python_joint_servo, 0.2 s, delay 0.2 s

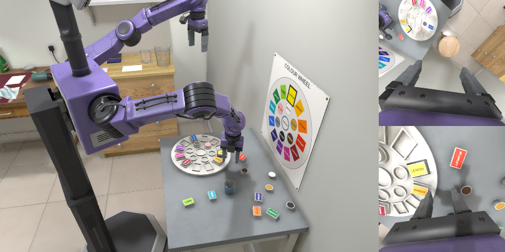R joints 120 41 23 93 104 53 -30, 514 -337 61, 0 0 -100, 68 -73 0, 46. L joints 123 -12 61 19 9 -141 86, 587 22 468, 0 0 -100, 0 100 0, 94. Torso joints 838. Base. Camera -88 -954 864, 43 69 -59, 84 -55 -3
right.servo_j([2.090, 0.718, 0.394, 1.629, 1.815, 0.931, -0.528])
right.gripper.move(0.046)
left.servo_j([2.148, -0.208, 1.072, 0.340, 0.150, -2.467, 1.495])
left.gripper.move(0.094)
torso.move(0.838)
base.move(0.000, 0.000, 0.000)

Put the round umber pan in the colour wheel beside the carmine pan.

right.servo_j([1.945, 0.749, 0.450, 1.368, 1.881, 0.985, -0.762])
left.servo_j([2.154, -0.197, 1.071, 0.361, 0.144, -2.455, 1.493])
